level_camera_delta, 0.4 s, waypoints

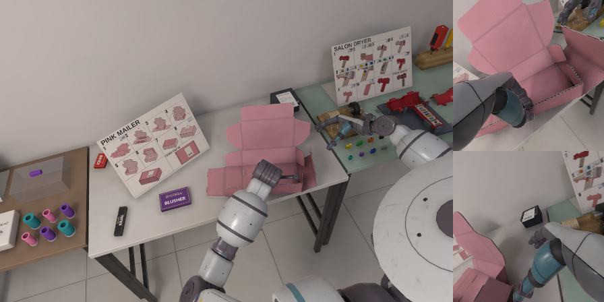R 315 1070 936, -83 52 -21, -16 15 98, 114, tips 21 -9 153, 30 125 155, 6 125 154. L 50 1113 721, 1 100 -8, 12 -8 -99, 0, tips 21 -47 153, 30 -63 155, 5 -67 153. Base. Camera 2029, -8 77 64, 99 11 0

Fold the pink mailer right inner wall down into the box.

R500500500t500500500i500500500m500500500 L513500498500484500501t505469486i498522490m501508496 B500500500
